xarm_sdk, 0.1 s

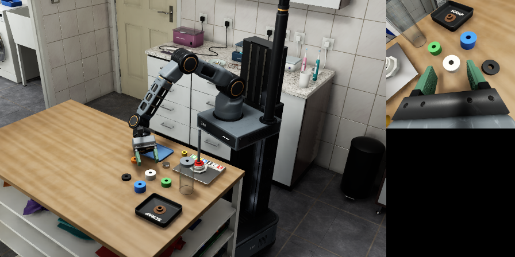R 610 104 61, 29 81 -50, 94 -34 -1, 64. Base. Camera 1338 1299 1001, -55 -68 -49, -79 62 3
arm.set_servo_cartesian([609.9, 103.8, 60.8, -179.0, -59.8, 69.3])
arm.set_gripper_position(578)
base.move(0.0, 0.0, 0.0)

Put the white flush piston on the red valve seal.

arm.set_servo_cartesian([610.9, 107.4, 57.8, -179.1, -59.8, 69.3])
